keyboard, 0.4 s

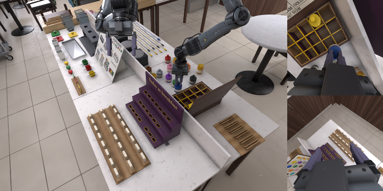R -119 415 633, -5 76 -65, -100 0 8, 94. L 172 772 807, -4 98 -18, -98 0 20, 16. Base. Camera 922, -5 73 68, 100 6 0

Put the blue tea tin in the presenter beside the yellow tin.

L> d50 r5 s36 q15 x16
